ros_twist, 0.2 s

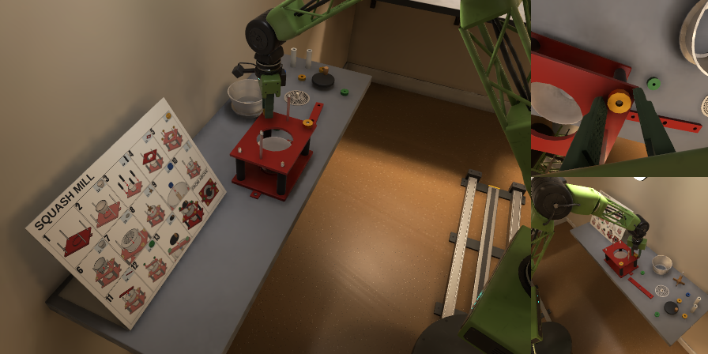R 869 101 118, 0 0 -100, 76 -65 -1, 35. Base. Camera 247 839 855, 45 -53 -72, -76 -66 1

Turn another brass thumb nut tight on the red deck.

twist: {linear: {x: 0.000, y: 0.000, z: 0.000}, angular: {x: 0.00, y: 0.00, z: 1.08}}
gripper: {position: 0.035}
cmd_vel: {linear: {x: 0.000, y: 0.000}, angular: {z: 0.00}}
